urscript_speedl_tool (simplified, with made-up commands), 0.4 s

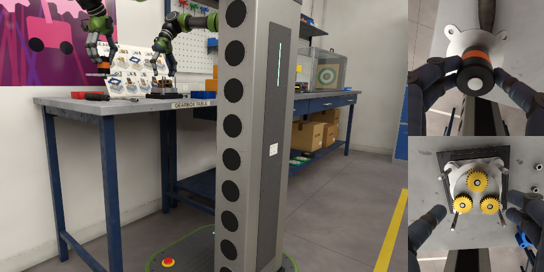R -182 -47 1193, 0 100 0, 66 0 75, 69, tips 0 -44 146, 12 43 147, -12 43 147. L -354 -79 935, 0 100 0, 45 0 89, 33, tips 0 26 145, 12 -23 146, -12 -24 146. Base. Camera 918, 0 20 98, 100 -1 0

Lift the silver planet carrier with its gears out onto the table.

right: speedl(in_tool([0.000, 0.002, 0.076, 0.00, 0.00, -0.01]), a=5)
right: rq_move(114)
right: set_thumb([0.000, 0.000, 0.000])
right: set_index([0.000, 0.000, 0.000])
right: set_middle([0.000, 0.000, 0.000])
left: speedl(in_tool([0.000, 0.000, 0.000, 0.00, 0.00, 0.00]), a=5)
left: rq_move(219)
left: set_thumb([0.000, 0.000, 0.000])
left: set_index([0.000, 0.000, 0.000])
left: set_middle([0.000, 0.000, 0.000])
set_base([0.000, 0.000, 0.000])
